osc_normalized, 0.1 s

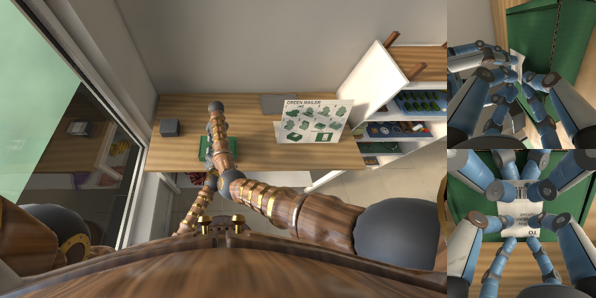R 679 26 946, 0 0 -100, 75 66 0, 38, tips 0 -32 180, 29 0 179, 1 26 178, -27 0 178. L 589 32 953, 88 -5 -48, -38 -69 -62, 19, tips 0 16 182, 22 -1 179, 0 -22 179, -13 2 180. Base. Head -1 62. Camera 99 0 1896, 47 -1 -88, -2 -100 0

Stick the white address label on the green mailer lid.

[0.000, 0.000, 0.000, 0.000, 0.000, 0.000, 0.54, 0.000, 0.008, -0.002, 0.000, 0.000, 0.000, 0.000, 0.000, 0.000, 0.000, 0.000, 0.000, -0.077, 0.006, 0.042, 0.000, 0.000, 0.000, 0.88, 0.000, 0.000, 0.000, 0.000, 0.000, 0.000, 0.000, 0.000, 0.000, 0.000, 0.000, 0.000, 0.000, 0.000, 0.000, 0.000, 0.000]
